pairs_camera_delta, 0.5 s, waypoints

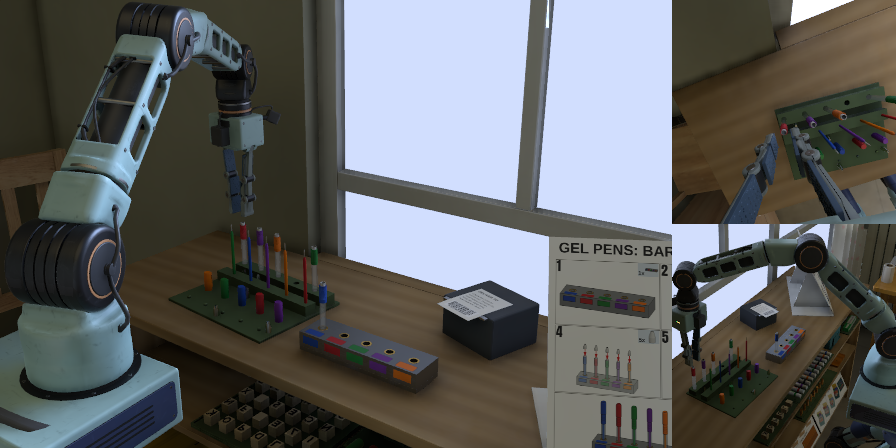R -190 -41 1543, 2 94 34, 74 22 -64, 23. Camera 644, -1 -94 -34

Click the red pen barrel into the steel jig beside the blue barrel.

position x=+2 y=+50 z=+19
